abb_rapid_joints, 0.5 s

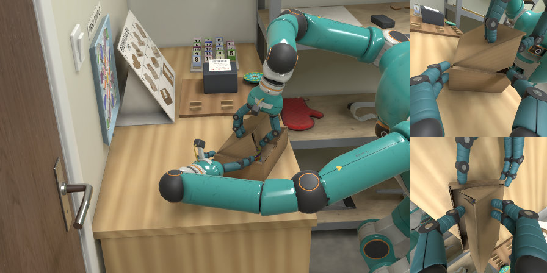R joints 140 25 -78 82 90 -96 106, 508 104 118, 30 -9 -95, 90 -31 32, 46, tips 0 -33 145, 12 30 146, -12 30 146. L joints 93 47 -41 43 142 -110 11, 565 136 67, -50 -84 -20, -86 45 24, 104, tips 0 61 145, 12 -59 147, -12 -61 146. Torso joints 315. Base. Camera 499 1341 801, 9 -87 -48, -100 -8 -4
T_ROB_R: MoveAbsJ [140.2,24.7,-78.3,82.2,90.5,-96.1,106.4], vmax, fine, tool0;
T_ROB_R: g_MoveTo 45.6;
T_ROB_R: Set_thumb [0.0,-32.8,145.3];
T_ROB_R: Set_index [11.5,29.9,145.8];
T_ROB_R: Set_middle [-11.5,29.9,145.9];
T_ROB_L: MoveAbsJ [93.3,47.1,-41.0,42.7,141.7,-109.7,10.9], vmax, fine, tool0;
T_ROB_L: g_MoveTo 103.5;
T_ROB_L: Set_thumb [0.0,60.5,145.5];
T_ROB_L: Set_index [11.5,-59.0,146.8];
T_ROB_L: Set_middle [-11.5,-61.2,146.4];
Set_torso [315.1];
Set_base [0.0,0.0,0.0];

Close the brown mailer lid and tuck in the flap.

T_ROB_R: MoveAbsJ [139.3,23.3,-79.7,85.4,88.3,-95.6,110.8], vmax, fine, tool0;
T_ROB_R: g_MoveTo 32.2;
T_ROB_R: Set_thumb [0.0,-28.6,144.8];
T_ROB_R: Set_index [11.5,26.9,145.8];
T_ROB_R: Set_middle [-11.5,26.9,145.9];
T_ROB_L: MoveAbsJ [93.2,47.2,-41.0,42.8,141.7,-109.7,11.0], vmax, fine, tool0;
T_ROB_L: g_MoveTo 101.1;
T_ROB_L: Set_thumb [0.0,61.0,145.3];
T_ROB_L: Set_index [11.5,-59.4,146.8];
T_ROB_L: Set_middle [-11.5,-56.2,147.4];
Set_base [-0.1,0.0,0.0];
